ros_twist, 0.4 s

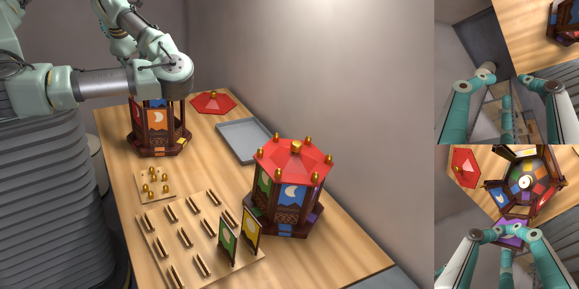R 405 -42 256, 28 25 -93, -96 1 -29, 0, tips 0 -7 145, 6 1 145, -9 4 147. L 451 222 283, 0 0 -100, 0 -100 0, 43, tips 0 30 147, 25 -15 147, -25 -15 147. Base. Camera 60 -1008 713, 46 66 -60, 83 -55 4

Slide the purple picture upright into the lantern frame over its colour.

right_twist: {linear: {x: 0.000, y: 0.000, z: -0.068}, angular: {x: 0.00, y: 0.00, z: 0.00}}
right_gripper: {position: 0.019}
right_thumb: {thumb_x: 0.000, thumb_y: 0.000, thumb_z: 0.000}
right_index: {index_x: 0.000, index_y: 0.000, index_z: 0.000}
right_middle: {middle_x: 0.000, middle_y: 0.000, middle_z: 0.000}
left_twist: {linear: {x: 0.000, y: 0.000, z: 0.000}, angular: {x: 0.00, y: 0.00, z: 0.00}}
left_gripper: {position: 0.044}
left_thumb: {thumb_x: 0.000, thumb_y: 0.000, thumb_z: 0.000}
left_index: {index_x: 0.000, index_y: 0.000, index_z: 0.000}
left_middle: {middle_x: 0.000, middle_y: 0.000, middle_z: 0.000}
cmd_vel: {linear: {x: 0.000, y: 0.000}, angular: {z: 0.000}}
